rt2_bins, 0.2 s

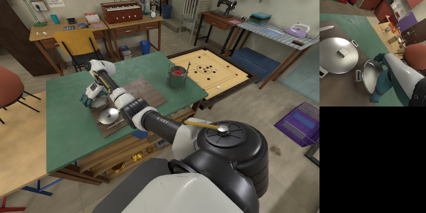R 641 -113 38, 17 1 -98, 0 100 1, 96, tips -7 -12 117, 23 103 121, 4 107 121, -14 103 119, -30 121 88. Base. Camera 71 -56 586, 43 -44 -79, -69 -73 3

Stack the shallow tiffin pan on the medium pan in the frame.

0 127 125 152 127 128 124 22 128 128 128 128 128 128 128 128 128 128 128 128 128 128 128 128 128 128
